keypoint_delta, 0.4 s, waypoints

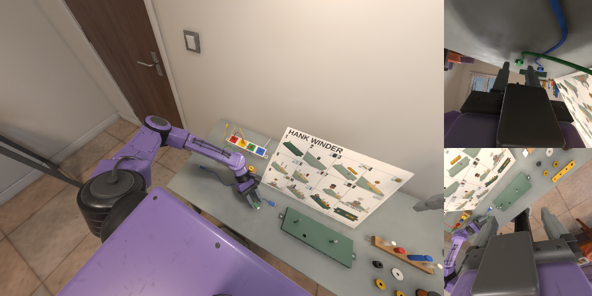R 455 329 33, 0 100 0, 48 0 -88, 94. L 151 687 177, 44 64 -63, 82 0 57, 36. Base. Camera 713, 0 82 57, 100 0 0

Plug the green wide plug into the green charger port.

R500500500 L500508500499501500500501500 B500500500
